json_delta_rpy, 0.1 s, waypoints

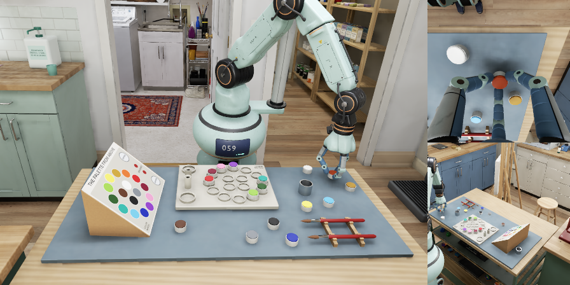R 361 301 42, 0 0 -100, 51 86 0, 25, tips 0 -19 146, 20 10 146, -18 10 146. Base. Camera 1213 -171 591, -89 7 -45, 6 100 3

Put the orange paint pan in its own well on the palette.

{"arm": {"position": {"x": 7.8, "y": -39.5, "z": 15.0}, "grip": 0.08, "thumb": {"thumb_x": 0.0, "thumb_y": 10.6, "thumb_z": -4.1}, "index": {"index_x": -16.3, "index_y": -8.3, "index_z": -7.6}, "middle": {"middle_x": 15.5, "middle_y": -8.7, "middle_z": -7.9}}, "base": {"forward": 0.5, "left": -0.2, "turn_left": 0.0}}
